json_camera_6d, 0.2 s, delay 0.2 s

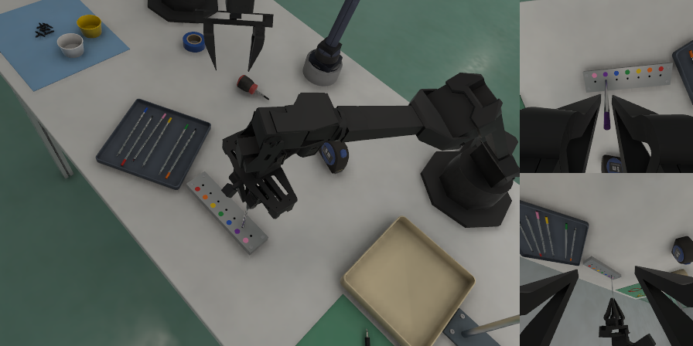R -56 -223 779, -6 92 38, 99 -1 17, 66. L -18 48 662, -14 52 84, -56 -74 36, 13. Camera 713, 14 -53 -84
{"right": {"position": [-0.056, -0.223, 0.779], "rotation": [-0.161, -0.389, 0.907, 0.985, -0.007, 0.172], "gripper": 0.066}, "left": {"position": [-0.018, 0.048, 0.662], "rotation": [-0.815, 0.421, -0.397, -0.562, -0.743, 0.364], "gripper": 0.013}}

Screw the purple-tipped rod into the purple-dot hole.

{"right": {"position": [-0.056, -0.223, 0.779], "rotation": [-0.162, -0.390, 0.907, 0.985, -0.007, 0.173], "gripper": 0.066}, "left": {"position": [-0.017, 0.048, 0.664], "rotation": [-0.288, 0.793, -0.537, -0.948, -0.317, 0.041], "gripper": 0.013}}
